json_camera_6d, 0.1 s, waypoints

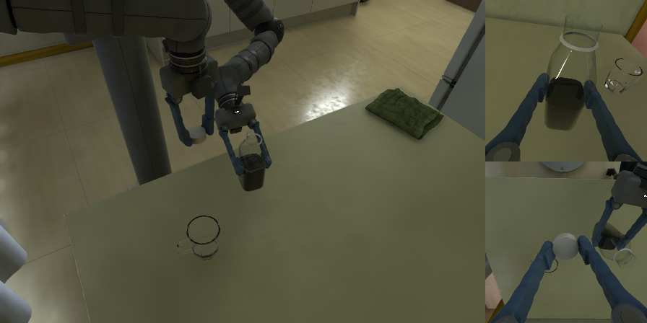R -98 -63 703, -2 68 73, 76 -46 45, 39. L 25 8 813, 32 88 -34, -94 24 -25, 56. Camera 703, 2 -68 -73
{"right": {"position": [-0.098, -0.063, 0.703], "rotation": [-0.647, -0.563, 0.514, 0.763, -0.464, 0.450], "gripper": 0.039}, "left": {"position": [0.025, 0.008, 0.813], "rotation": [0.143, -0.400, -0.905, -0.937, 0.240, -0.254], "gripper": 0.056}}

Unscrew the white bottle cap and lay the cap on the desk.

{"right": {"position": [-0.141, -0.030, 0.726], "rotation": [-0.462, -0.655, 0.598, 0.886, -0.323, 0.332], "gripper": 0.000}, "left": {"position": [0.025, 0.007, 0.813], "rotation": [0.144, -0.400, -0.905, -0.936, 0.241, -0.256], "gripper": 0.052}}
